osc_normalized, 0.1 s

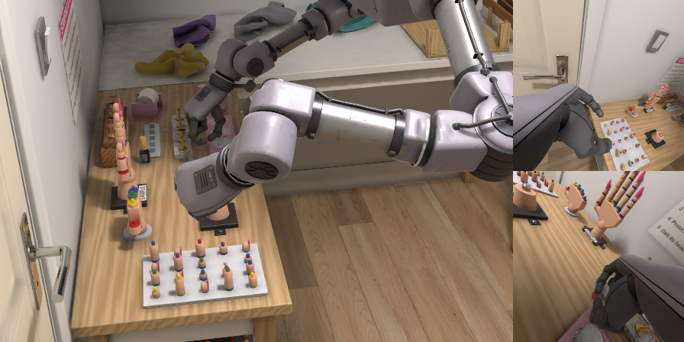R 293 -391 37, 0 -1 -100, 97 24 0, 1, tips 16 34 109, 22 55 110, 5 44 64, -12 42 56, -27 39 52. L 440 312 310, -29 -67 -69, -96 25 16, 24, tips 15 -20 125, 23 -73 125, 5 -43 74, -11 -40 66, -27 -38 59. Base. Camera 675 1431 949, -24 -85 -47, -96 29 -5

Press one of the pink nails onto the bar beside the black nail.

[0.073, -0.040, 0.029, -0.013, 0.009, 0.265, 1.00, 0.000, 0.000, 0.000, 0.000, 0.000, 0.000, 0.000, 0.000, 0.000, -0.001, 0.010, -0.008, -0.002, 0.010, -0.009, 0.000, 0.000, 0.000, 0.000, 0.000, 0.000, 0.51, 0.000, 0.000, 0.000, 0.000, 0.000, 0.000, 0.000, 0.000, 0.000, 0.000, 0.000, 0.000, 0.000, 0.000, 0.000, 0.000, 0.000, 0.000]
